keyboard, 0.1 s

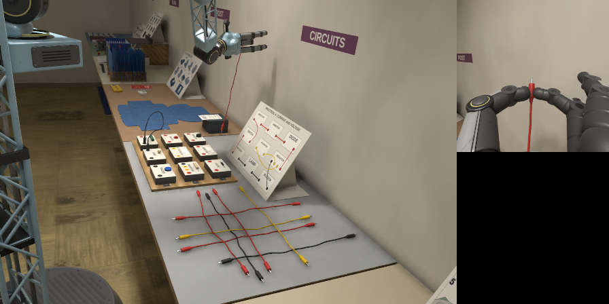R 97 188 1800, 61 -17 78, 79 1 -61, 4, tips 0 -17 158, 30 94 176, 0 10 161, -30 95 176. Base. Camera 712, 3 39 92, 100 -8 0

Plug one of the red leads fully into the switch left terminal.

> d3 f1 w2 x4
